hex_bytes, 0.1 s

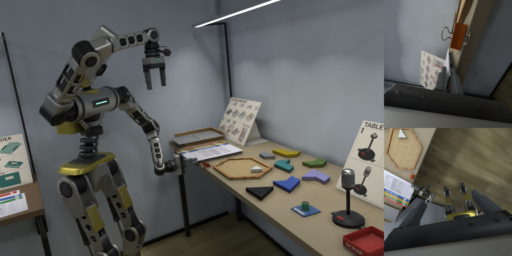R -166 108 1427, 0 100 0, -42 0 -91, 110. L -46 581 1764, 94 0 34, 0 100 1, 9. Base. Camera 599, -2 22 98, 99 11 0

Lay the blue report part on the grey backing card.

800800800800800800000800800800800800800FFF800800800
